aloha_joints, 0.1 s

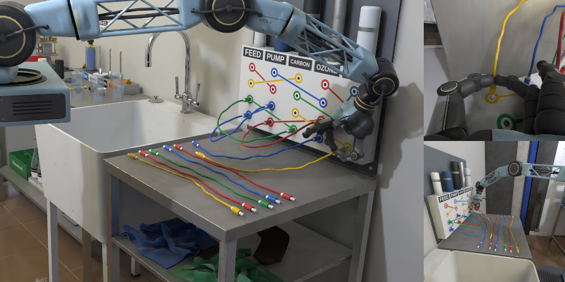R joints 12 77 -3 40 29 77 -129, 943 -81 931, -8 45 -89, -26 85 46, 0, tips 0 -13 158, 30 96 176, 0 9 160, -30 95 176. Torso joints 632. Base. Camera -33 -1335 1436, 40 87 -30, 91 -40 5
[0.207, 1.340, -0.053, 0.693, 0.503, 1.338, -2.251, 0.00, 0.000, -0.013, 0.158, 0.030, 0.096, 0.176, 0.000, 0.009, 0.160, -0.030, 0.095, 0.176, 0.632, 0.000, 0.000, 0.000]

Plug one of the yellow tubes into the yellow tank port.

[0.197, 1.340, -0.059, 0.690, 0.496, 1.327, -2.243, 0.00, 0.000, 0.008, 0.143, 0.030, 0.096, 0.176, 0.000, -0.024, 0.134, -0.030, 0.095, 0.176, 0.632, 0.000, 0.000, 0.000]
